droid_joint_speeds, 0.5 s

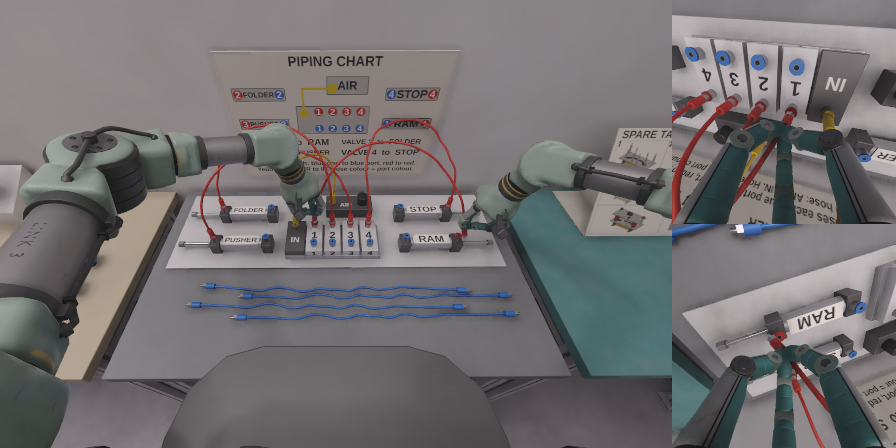R joints 85 54 -105 85 111 -65 2, 564 -336 115, 19 20 -96, 68 68 27, 0, tips 0 -2 145, 7 4 148, -7 4 147. L joints 85 20 -104 74 108 -67 18, 612 60 114, 16 -22 -96, -56 79 -27, 0, tips 0 4 143, 7 -2 147, -6 -3 147. Torso joints 460. Base. Head 0 50. Camera 103 -2 671, 64 0 -77, 0 -100 0

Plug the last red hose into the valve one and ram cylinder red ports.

[-0.20, 0.22, 0.27, -0.07, 0.47, 0.17, -0.55, 0.69, 0.000, 0.000, 0.000, 0.000, 0.000, 0.000, 0.000, 0.000, 0.000, 0.00, 0.00, 0.00, 0.00, 0.00, 0.00, 0.00, 0.73, 0.000, 0.000, 0.000, 0.000, 0.000, 0.000, 0.000, 0.000, 0.000, 0.000, 0.000, 0.000, 0.000, 0.00, 0.00]
